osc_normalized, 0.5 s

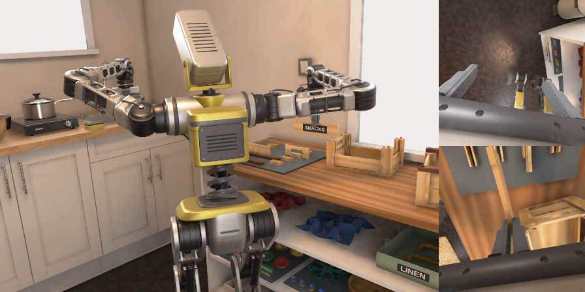R 228 -469 184, 0 0 -100, 58 -82 0, 6. L 463 275 251, 0 0 -100, 0 -100 0, 110. Base. Camera -1210 226 509, 95 -19 -25, -21 -98 -6

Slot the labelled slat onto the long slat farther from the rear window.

[-0.490, -0.488, 0.008, 0.000, -0.005, 0.037, 1.00, 0.000, 0.000, 0.000, 0.000, 0.000, 0.000, -1.00, 0.000, 0.000, 0.000]
